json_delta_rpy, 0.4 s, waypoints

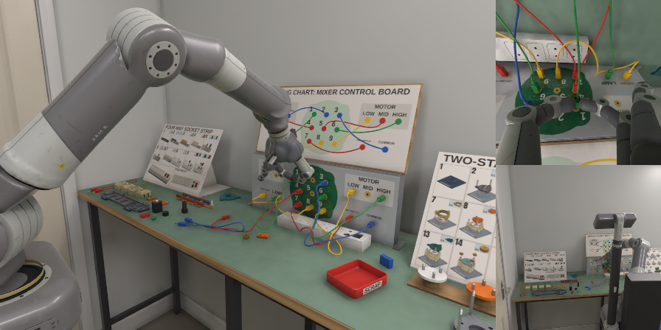R 811 -1 150, 51 15 -84, -15 99 8, 4, tips 0 -16 159, 30 107 171, 0 11 160, -30 122 160. Base. Camera 47 -651 416, 65 73 -22, 75 -66 -1

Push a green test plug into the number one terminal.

{"arm": {"position": {"x": 3.7, "y": -0.5, "z": -0.1}, "rotation": {"roll": 0.0, "pitch": 0.0, "yaw": -0.1}, "grip": 0.00, "thumb": {"thumb_x": 0.0, "thumb_y": 13.7, "thumb_z": -9.5}, "index": {"index_x": 0.0, "index_y": 6.4, "index_z": -4.8}, "middle": {"middle_x": 0.0, "middle_y": -21.3, "middle_z": -15.1}, "ring": {"ring_x": 0.0, "ring_y": 4.5, "ring_z": -4.5}}, "base": {"forward": -0.3, "left": 0.0, "turn_left": 0.0}}
